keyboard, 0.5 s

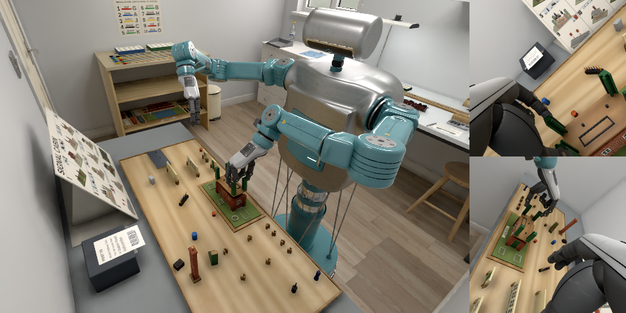R -132 447 864, 0 100 0, 23 0 -97, 96, tips 15 -12 123, 21 106 124, 4 106 125. L 38 537 607, 0 100 0, 84 0 55, 30, tips 18 -17 124, 18 -78 126, 6 -45 63. Base. Camera 680, 2 59 81, 100 -4 0

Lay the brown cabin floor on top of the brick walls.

L> d2 f19 s4 x15
